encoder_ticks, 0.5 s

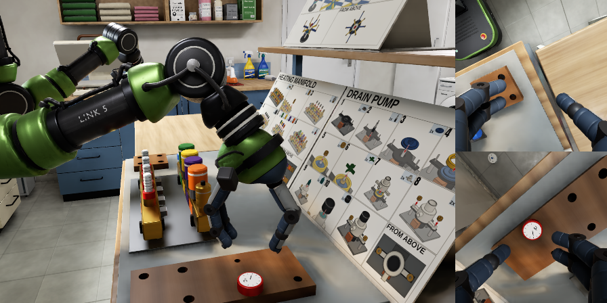R joints 10 5 106 -16 -75 -157, 540 -331 114, 0 0 -100, -83 56 0, 50, tips 0 -34 145, 12 33 147, -12 33 147. L joints 27 -3 125 -20 -86 -152, 410 430 163, 0 0 -100, 51 86 0, 60, tips 0 39 145, 12 -38 147, -12 -38 147. Torso joints 736. Base. Camera 404 -755 377, 23 93 -30, 97 -25 -2
2162,2110,3256,1867,1197,265,50,0,-34,145,12,33,147,-12,33,147,2354,2009,3469,1817,1067,314,60,0,39,145,12,-38,147,-12,-38,147,736,0,0,2048

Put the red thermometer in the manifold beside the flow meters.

2162,2105,3245,1864,1213,270,50,0,-34,145,12,33,147,-12,33,147,2353,2009,3468,1816,1067,314,60,0,39,145,12,-38,147,-12,-38,147,736,0,0,2048
